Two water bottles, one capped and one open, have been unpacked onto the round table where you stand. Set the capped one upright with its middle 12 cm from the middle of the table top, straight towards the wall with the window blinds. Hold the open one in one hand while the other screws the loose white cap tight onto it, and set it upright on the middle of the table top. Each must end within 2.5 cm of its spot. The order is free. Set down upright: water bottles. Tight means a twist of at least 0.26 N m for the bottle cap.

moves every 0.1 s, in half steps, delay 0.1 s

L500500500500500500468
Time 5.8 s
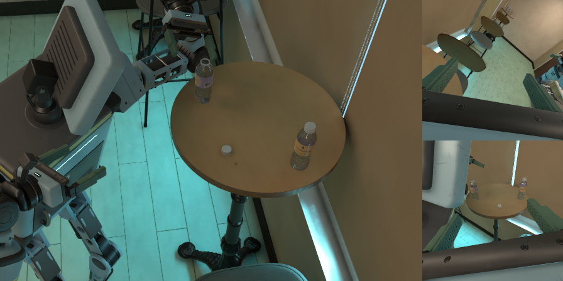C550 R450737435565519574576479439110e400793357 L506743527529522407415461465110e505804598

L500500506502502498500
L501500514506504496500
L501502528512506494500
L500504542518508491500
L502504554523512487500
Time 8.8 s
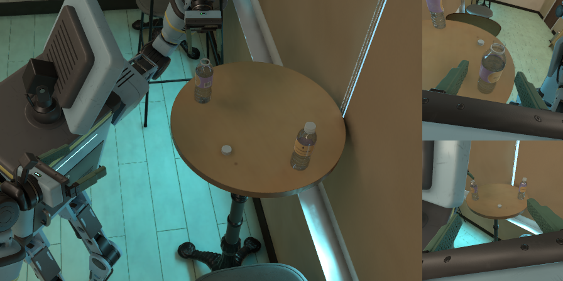C550 R450737435565519574576479439110e400793357 L514782576509537408400501490078e472826611

hold
hold
hold
Le484492509
Le467484519
Le461480521
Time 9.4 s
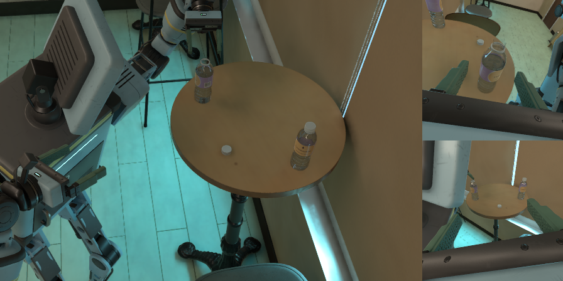C550 R450737435565519574576479439110e400793357 L514782576509537408400500491078e470825612

L500500500e463478519
Le463476519
L500502500e463478517
Le465472517
L500500500e463468517
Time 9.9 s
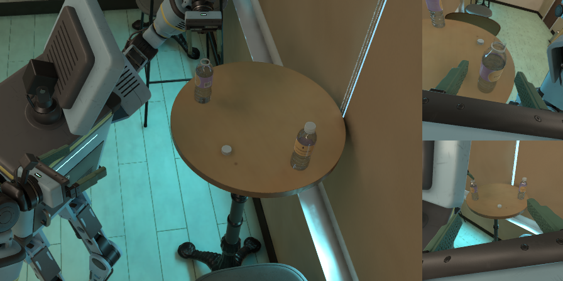C550 R450738435565519574576480439110e400793357 L514782576509538408400500490078e460819617

Le465468515
Le469470513
L500500500e470468511
Le474472509
hold
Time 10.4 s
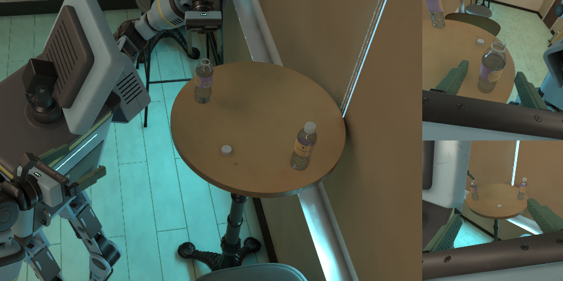C550 R450737435565519574576479439110e400793357 L514782576509538408400500491078e451810621

hold
hold
hold
hold
L500508496
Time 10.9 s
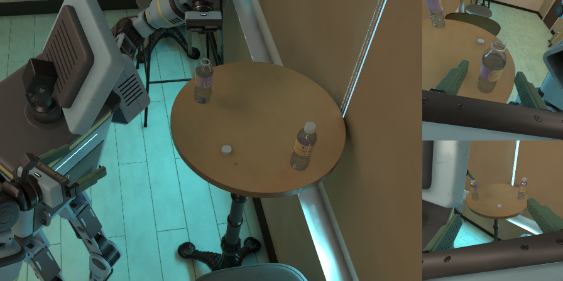C550 R450737435565519574576479439110e400793357 L514782576509537408400500491078e449809621

L500518492
L501532484
L499546478500500500497
L499554474
L499558472500500500497
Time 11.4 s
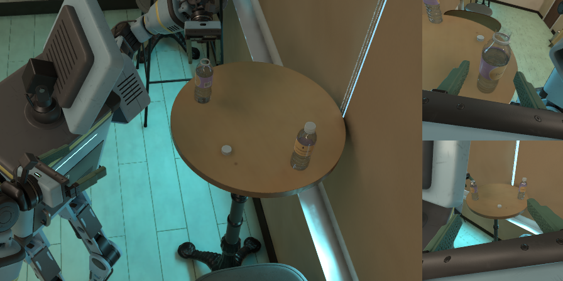C550 R450737435565519574576479439110e400793357 L514790572509537408400500491075e446812620

L499560472
L499560472500500500497
L499554470
L501544470500500500497e482510495
L501532472e490504498
